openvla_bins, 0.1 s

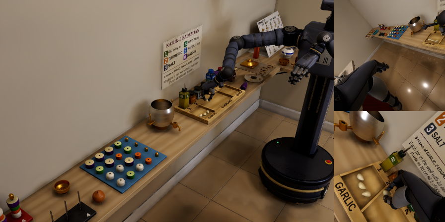R 245 -74 2198, 1 80 61, -97 -14 21, 4, tips 16 33 124, 16 58 125, 7 45 63, -10 43 56, -22 42 51. L 672 -169 1831, -1 84 54, 86 -27 44, 96, tips 15 12 123, 21 -106 124, 4 -106 125, -13 -107 122, -28 -104 102. Base. Camera 1192, 1 -85 -53

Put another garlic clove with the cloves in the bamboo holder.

128 128 128 128 128 128 0 128 128 128 128 128 128 128 128 128 128 128 128 128 128 128 128 128 128 128 128 128 255 128 128 128 128 128 128 128 128 128 128 128 128 128 128 128 141 128 128
